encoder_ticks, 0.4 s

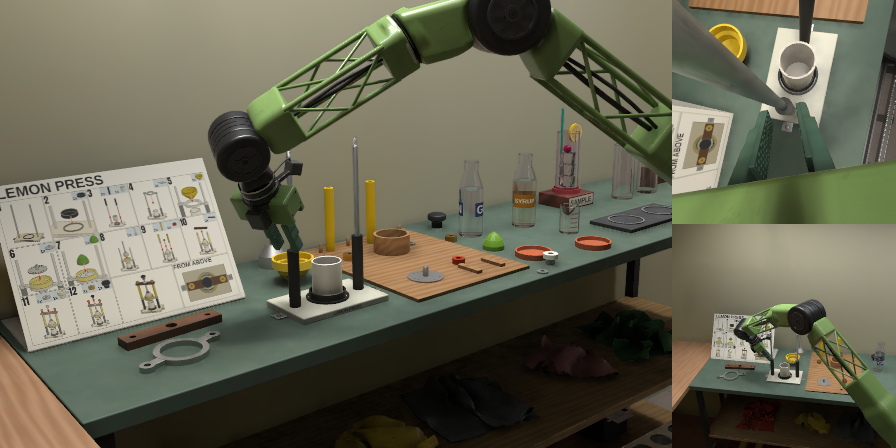R joints -8 47 73 -27 80 133, 955 12 128, -24 -48 -84, -90 43 0, 29. Torso joints 560. Base. Camera 760 1393 536, 8 -96 -25, -100 -7 -3
1960,2587,2876,1740,2964,3558,29,560,0,0,2048

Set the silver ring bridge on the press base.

1938,2574,2806,1783,2952,3430,29,559,0,0,2048
